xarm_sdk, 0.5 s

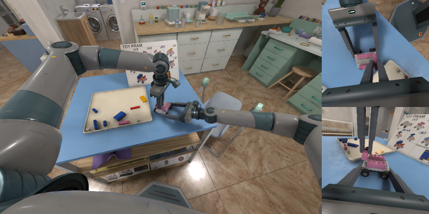R 594 68 821, 25 91 -34, 96 -26 0, 95. L 562 106 885, 0 0 -100, -96 26 0, 15. Base. Head 12 49. Camera 132 16 1378, 64 13 -75, 20 -98 0
right.set_servo_cartesian([593.9, 67.7, 820.9, 179.9, -69.9, 74.7])
right.set_gripper_position(630)
left.set_servo_cartesian([562.1, 106.3, 884.5, -179.9, 0.2, -105.2])
left.set_gripper_position(97)
base.move(0.0, 0.0, 0.0)
head.move(11.6, 48.7)

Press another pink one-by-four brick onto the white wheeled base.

right.set_servo_cartesian([594.1, 67.3, 820.0, 180.0, -69.8, 74.6])
right.set_gripper_position(564)
left.set_servo_cartesian([562.0, 105.8, 868.2, -179.9, 0.2, -105.2])
left.set_gripper_position(0)
base.move(-0.1, 0.2, 0.0)
